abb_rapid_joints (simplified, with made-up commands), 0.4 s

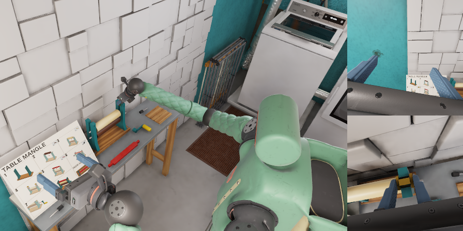R joints 31 45 -17 104 -146 90 36, 845 -491 1015, 52 -15 -84, -29 -96 -1, 33. L joints 65 78 -31 143 47 -59 -136, 611 309 1481, 96 -26 -7, -27 -93 -25, 110. Torso joints 753. Base. Camera 270 654 2090, 16 -73 -67, -94 -31 11
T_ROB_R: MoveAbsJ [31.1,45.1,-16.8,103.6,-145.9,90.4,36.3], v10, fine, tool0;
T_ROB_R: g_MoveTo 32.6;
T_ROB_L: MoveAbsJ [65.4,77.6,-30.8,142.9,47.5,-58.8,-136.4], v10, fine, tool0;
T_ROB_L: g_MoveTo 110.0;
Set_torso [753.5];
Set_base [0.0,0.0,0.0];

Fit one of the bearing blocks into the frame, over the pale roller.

T_ROB_R: MoveAbsJ [28.7,44.9,-17.3,102.7,-147.1,87.1,36.7], v100, fine, tool0;
T_ROB_R: g_MoveTo 0.0;
